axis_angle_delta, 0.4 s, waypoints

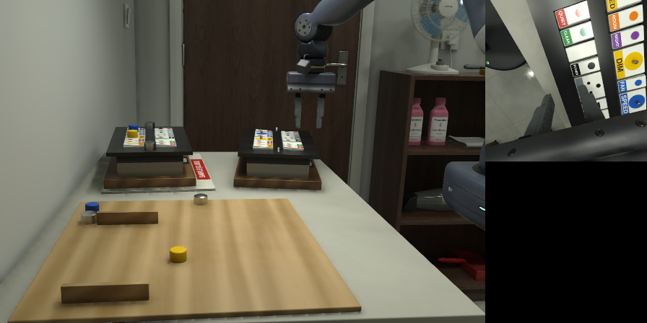R 378 -346 123, 0 1 -100, 99 -15 0, 39. Base. Camera 664 823 308, -11 -97 -23, -99 10 2

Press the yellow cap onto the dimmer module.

position: 0.2 0.3 0.6; rotation: -0.35 -0.93 0.05 0.5
base: 0.0 0.0 0.0
